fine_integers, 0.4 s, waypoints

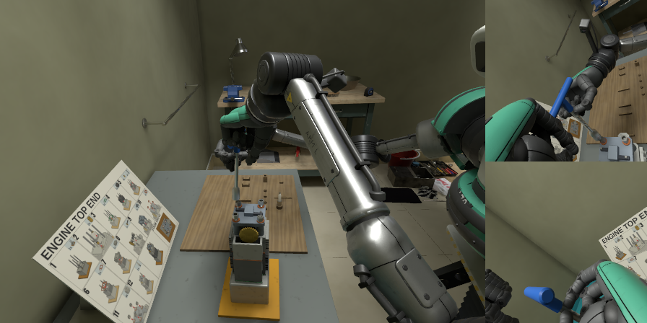R 567 17 374, -42 91 0, 91 42 0, 0, tips 17 38 105, 19 54 107, 6 45 63, -10 42 56, -22 42 51. L 515 82 411, 11 -12 -99, -68 71 -17, 0, tips 10 -45 122, 21 -49 124, 6 -44 68, -10 -41 60, -21 -41 55. Base. Camera 380 549 646, 28 -85 -44, -96 -29 -4
56722,1727,37359,-8791,-13822,-8894,0,1726,3808,10482,1915,5441,10728,617,4451,6252,-1020,4213,5630,-2189,4184,5101,51526,8206,41125,-11496,28494,-2388,0,1007,-4541,12181,2084,-4918,12444,608,-4412,6811,-973,-4146,6045,-2114,-4051,5466,0,0,0

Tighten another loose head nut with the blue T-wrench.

52761,956,38230,-9849,-13372,-9967,0,1984,5677,9237,2290,3568,9360,618,4490,6228,-1020,4259,5582,-2163,4222,5119,51473,8188,41149,-11494,28489,-2388,0,1154,-4387,12209,2072,-4898,12436,610,-4412,6821,-986,-4129,5975,-2078,-4055,5470,4,-7,-4
